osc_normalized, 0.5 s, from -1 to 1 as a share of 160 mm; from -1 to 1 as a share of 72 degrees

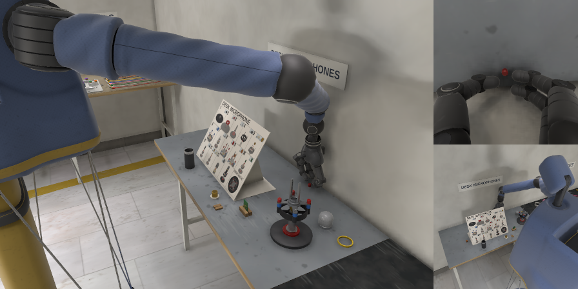R 918 -342 23, 13 2 -99, 29 95 6, 20, tips 0 -22 159, 15 20 160, -15 20 160. Base. Camera -54 -1106 797, 49 74 -45, 82 -57 -3

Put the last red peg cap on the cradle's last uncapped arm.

[-0.007, 0.002, -0.068, 0.000, 0.000, 0.000, 0.73, 0.000, 0.000, 0.000, 0.000, 0.000, 0.000, 0.000, 0.000, 0.000, 0.000, 0.000, 0.000]
